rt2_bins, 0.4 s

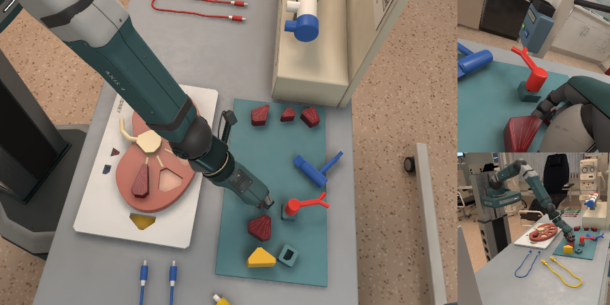R 737 46 882, 7 23 -97, 96 -28 1, 37, tips 15 12 124, 15 84 125, 6 44 63. Camera 779 -253 1664, -15 42 -90, 90 44 5

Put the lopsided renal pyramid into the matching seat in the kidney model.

0 129 129 128 88 138 183 195 128 128 128 128 128 128 128 128 128
